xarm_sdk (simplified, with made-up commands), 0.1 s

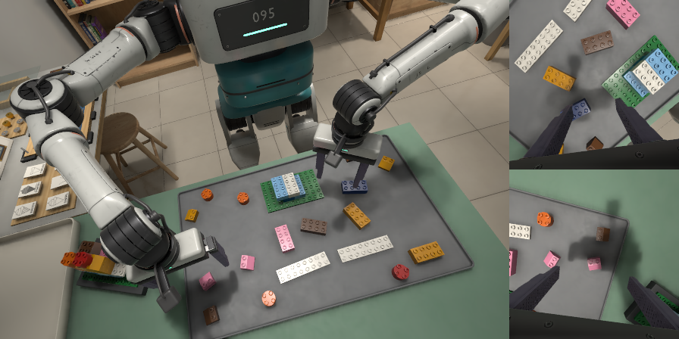R 559 -288 882, 0 0 -100, 12 -99 0, 128. L 414 96 859, 0 -1 -100, -57 -82 0, 79. Base. Camera 718 -96 1470, -54 -1 -84, 21 97 -15
right.set_servo_cartesian([558.9, -287.5, 882.1, 179.8, 0.2, 7.0])
right.set_gripper_position(847)
left.set_servo_cartesian([413.7, 95.7, 859.1, 179.7, -0.4, -34.5])
left.set_gripper_position(527)
base.move(0.0, 0.0, 0.0)

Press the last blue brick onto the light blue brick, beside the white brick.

right.set_servo_cartesian([558.9, -287.7, 881.4, 179.7, 0.2, 7.0])
right.set_gripper_position(850)
left.set_servo_cartesian([421.3, 132.9, 846.1, 179.9, 0.1, -20.5])
base.move(-0.1, 0.0, 0.0)
